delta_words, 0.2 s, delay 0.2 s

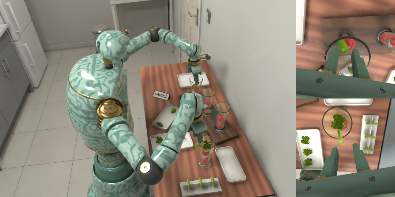R 147 843 743, 17 98 7, 34 1 -94, 29. L 216 915 1249, 11 99 1, 8 0 -100, 25. Base. Camera 1083, -5 64 77, 100 8 0

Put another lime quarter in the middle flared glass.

R right 0 L left 2 up 48 near 1 tipaway 0
